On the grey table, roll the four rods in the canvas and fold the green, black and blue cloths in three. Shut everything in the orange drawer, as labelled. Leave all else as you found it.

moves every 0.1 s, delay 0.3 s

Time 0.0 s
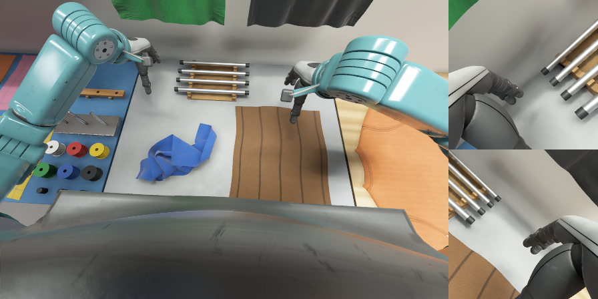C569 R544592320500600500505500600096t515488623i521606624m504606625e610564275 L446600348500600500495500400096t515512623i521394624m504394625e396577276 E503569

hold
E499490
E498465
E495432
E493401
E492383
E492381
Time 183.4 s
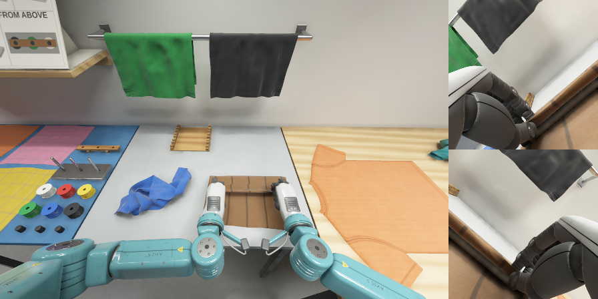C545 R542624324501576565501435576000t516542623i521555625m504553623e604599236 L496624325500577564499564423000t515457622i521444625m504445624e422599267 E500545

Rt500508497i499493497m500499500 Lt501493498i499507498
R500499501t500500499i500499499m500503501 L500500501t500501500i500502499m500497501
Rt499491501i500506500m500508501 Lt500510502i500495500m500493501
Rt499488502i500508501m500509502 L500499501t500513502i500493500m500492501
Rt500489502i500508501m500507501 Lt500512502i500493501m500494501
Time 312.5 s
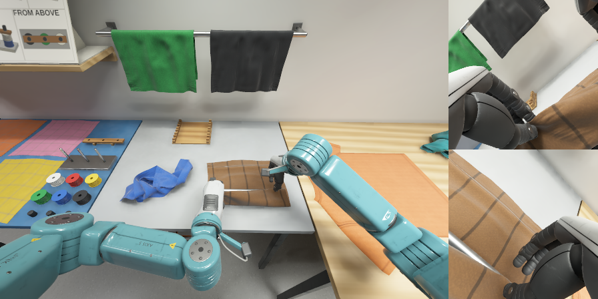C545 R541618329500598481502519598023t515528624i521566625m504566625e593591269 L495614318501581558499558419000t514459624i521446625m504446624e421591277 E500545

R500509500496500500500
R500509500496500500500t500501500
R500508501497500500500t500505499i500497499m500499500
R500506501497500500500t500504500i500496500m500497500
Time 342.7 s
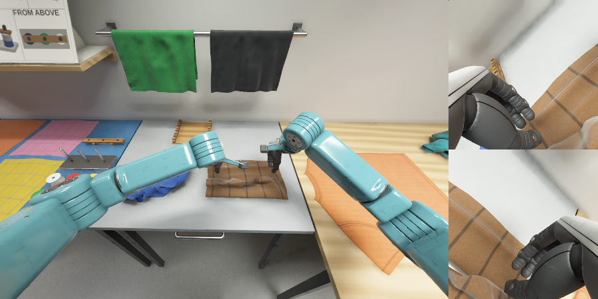C545 R542615345500598483502517598015t516532624i521562625m504563625e591584278 L495615345500600500499500400014t515467624i521439625m504439625e427577290 E500545

R500514500t499499500i500501500m500499500 L500515501t500501500
R500515499m500500501 L500515499e499504497
R500513500 L500513499e498502498
R500511499t500497501i500501501 L499511500
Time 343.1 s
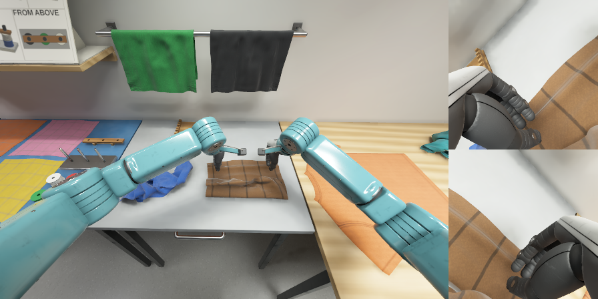C545 R542619348500599487502513599004t516539623i521557624m504560624e590585277 L495620349499599487499487401012t515466624i521439625m504439625e432575292 E500545

R500508499 L500508500
R501505500499500500500 L500506499499500500500
R500504500 L500505499
R499504500t500498500i500502500m500503500 L500504500t500502500i500498500m500498500
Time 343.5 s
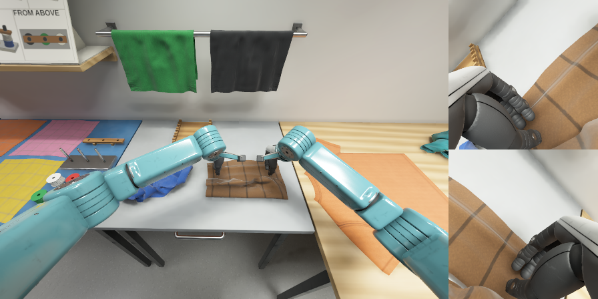C545 R542625348500599487502513599012t515533624i521561625m504560625e590587276 L495625349499599487499487401013t515467624i521439625m504439625e432576291 E500545

R500504499 L500504499
R500503498501500500500i500502500 L500503498t500503500i500497500m500497500
R500502498t500497500i500503500m500503500 L500502498501500500500t500503500i500496500m500497500
R500501497502500500500i500503500 L500502497502500500500t500503500i500496500m500497500
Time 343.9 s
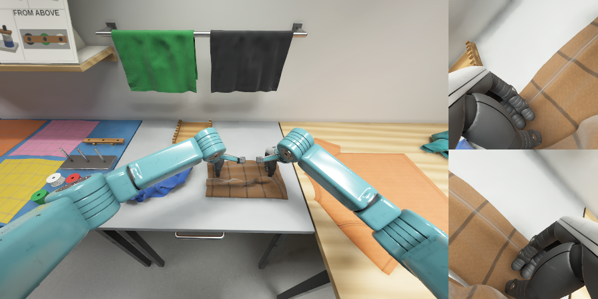C545 R542627348500599487502513599014t515532624i521561626m504561625e589587275 L495627349499599487499486401015t515468624i521438625m504439625e433577291 E500545

R500501497t501495500i500506500m500504500 L500502497502500500500t500504500i500493500m500496500
R500501497501500500500t501498500m500502500 L500502496502500500500i500494501
R501501497501500500500t500495500i500508500m500505500 Lt500504500i500492501m500494500
R501501497502500500500t500498500i500506500m500502500 L499502497501500500500i500493501
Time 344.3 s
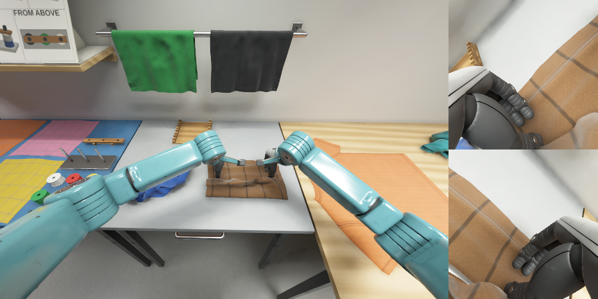C545 R542627347500599489502511599020t515529624i521564625m504565625e590588274 L495627348500599489499489401021t515471624i521436625m504435625e432578290 E500545

R500501497t500495500i500509500m500505500 L499502497t500506500i500490500m500494500
R500501498t500497500i500506500m500502500 L499502497t500504500i501492500m500498500
R500501498501500500500t500494500i500509500m500506500 L499502497500500500500t500506500i501490500m500496500
R500501498t500496500i500506500 L499502497501500500500
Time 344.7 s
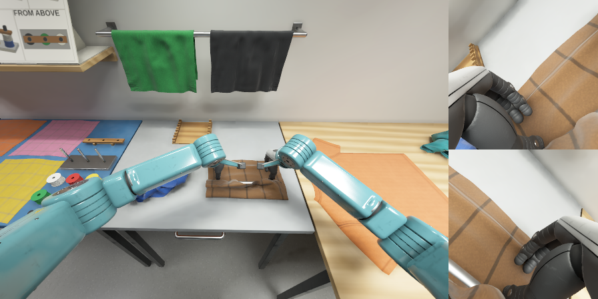C545 R542627346500600491502509600029t515525624i521570625m504569625e591589273 L495627347500600492499492400030t515475624i521430625m504430625e431579290 E500545

R500501497t500492500i500508500m500508500 L500502497t500505500i500491500m500494500
R500501497500500500500t500495500 L500502498i500493501
R500501498t500494500i501507500m500508500 L499502497t501505501i500492501m500494501
R500501498i501506500m500507500 L499502497500500501500m500494501
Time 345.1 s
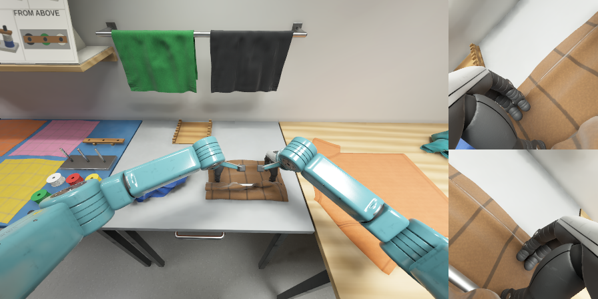C545 R542627345500600493502507600041t515520624i521577625m504575625e592589272 L495627345500600493498493400042t515480624i521422625m504425625e430579289 E500545

R500501498501500500500t500495500i500507500m500508500 L499502497t501506500i500493500
R500501498t500495500m500506500 L499502498500499500500m500496500
R500501498t500494500i500505500m500507500 L499503498t500506500i500494500m500495500
R500501498t501494500i500504500e504498500 L499502497500500500500t500505500i500495500m500495500
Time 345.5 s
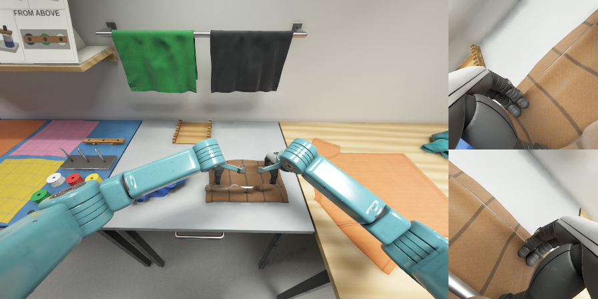C545 R542627343500600493502507600054t515515624i521584625m504582625e593590271 L495627344500600494498494400053t515485625i521416626m504419625e429580289 E500545

R500501497t501494500i500504500m500506501 L499502497t500505500i500494500m500494500
R500500498500500500500t501494500i500504500m500506501 L499502498t500505500i500495499m500493500
R500501498t500494500m500506501 L499502498t500504500i500495499m499493500
R500501498500500500500t500493500i500500501m500506501 L499502497t500505500i500495499m499492500
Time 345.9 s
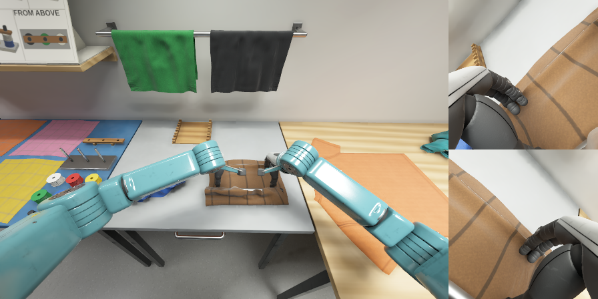C545 R542627342500600494502506600065t515509624i521589625m504588624e594590270 L495627343500600495499495400064t515491625i521411626m504414625e429580288 E500545

R500501497m500506501 L499502497500500500500i500500501
R500501497500500500500i500501500m500507500 L499502497t500505500i500501501m500493500
R500502498 L500502497m500494500
R500502498t500497500i500504500m500507499 L500502498t500505500i500499500m500493500
